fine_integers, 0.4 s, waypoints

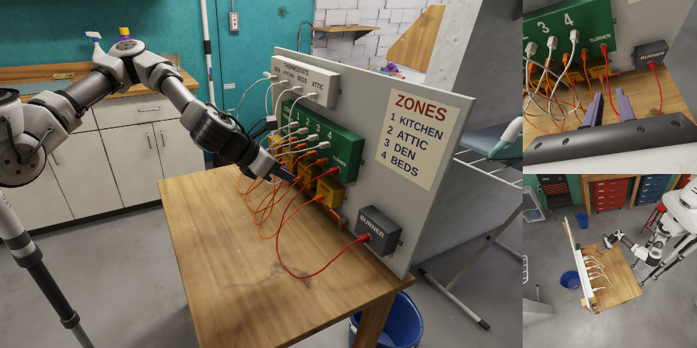R 783 -105 229, 77 2 -63, 3 -100 -1, 24. Base. Camera 494 -615 585, 34 78 -52, 91 -40 0
78304,-10499,22916,-28248,-329,-13378,2395,0,0,0

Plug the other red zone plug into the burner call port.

71507,-10673,25630,-28272,-326,-13304,2395,17,-5,-1
